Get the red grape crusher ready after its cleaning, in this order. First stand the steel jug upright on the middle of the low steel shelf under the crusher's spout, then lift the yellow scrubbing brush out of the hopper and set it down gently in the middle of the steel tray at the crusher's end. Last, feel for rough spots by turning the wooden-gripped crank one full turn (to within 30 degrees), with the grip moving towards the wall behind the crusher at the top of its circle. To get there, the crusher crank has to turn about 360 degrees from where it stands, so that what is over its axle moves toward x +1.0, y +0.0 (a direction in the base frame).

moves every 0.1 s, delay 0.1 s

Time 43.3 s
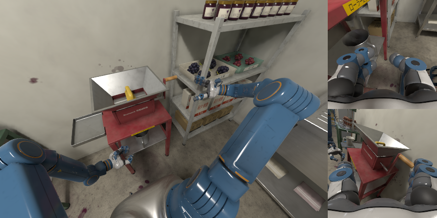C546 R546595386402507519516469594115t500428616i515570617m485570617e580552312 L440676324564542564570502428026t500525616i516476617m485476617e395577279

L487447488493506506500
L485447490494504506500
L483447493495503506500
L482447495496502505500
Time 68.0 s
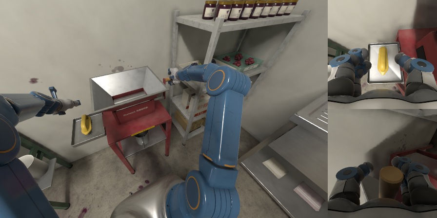C546 R511608440458554573525584452038t500468616i515529617m485529617e549551330 L367606360467569564589501546048t500536616i515465617m485465617e427536269

R502499492499499500500
R504500493499499500500
R503500495499500500500
R502500497499500500500
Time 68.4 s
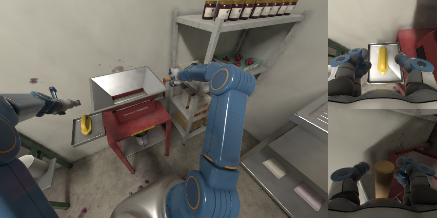C546 R512608437458556572526583451051t500463616i515536617m485536617e550549328 L367606360467569564589501546048t500536616i515465617m485465617e427536269

R501499497
R505494492
R508489486
R512483480
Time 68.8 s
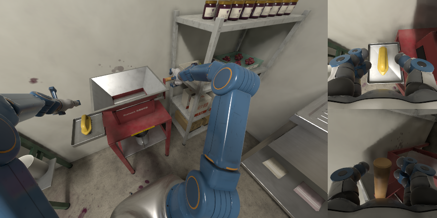C546 R514606434458556571526583450051t500463616i515536617m485536617e551547326 L367607360467569564589501546048t500536616i515465617m485465617e427536269

R514479476
R516475473
R516472471
R515473474
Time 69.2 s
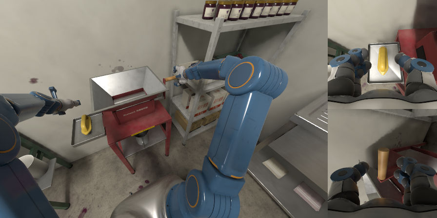C546 R520597424458556571526583450051t500463616i515536617m485536617e555539316 L367606360467569564589501546048t500536616i515465617m485465617e427536269

R513477479
R510483484
R507487488
R504492493
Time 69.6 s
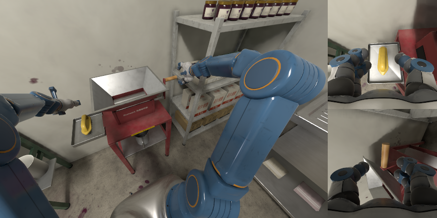C546 R525588415458556571526583450051t500463616i515536617m485536617e556532304 L367606360467569564589501546048t500536616i515465617m485465617e427536269

hold
hold
hold
hold
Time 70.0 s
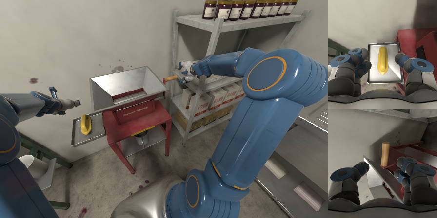C546 R526586414458556571526583450051t500463616i515536617m485536617e556531302 L367606360467569564589501546048t500536616i515465617m485465617e427536269

hold
R500500500
hold
hold
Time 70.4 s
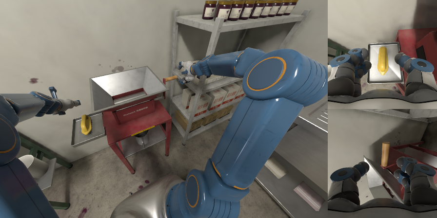C546 R526586414458556571526583450051t500463616i515536617m485536617e556531302 L367606360467569564589500546048t500536616i515465617m485465617e427536269

hold
hold
hold
hold
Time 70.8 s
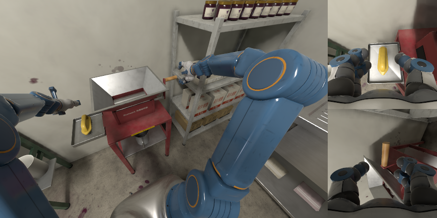C546 R526586414458556571526583450051t500463616i515536617m485536617e556531302 L367606360467569564589500546048t500536616i515465617m485465617e427536269

done
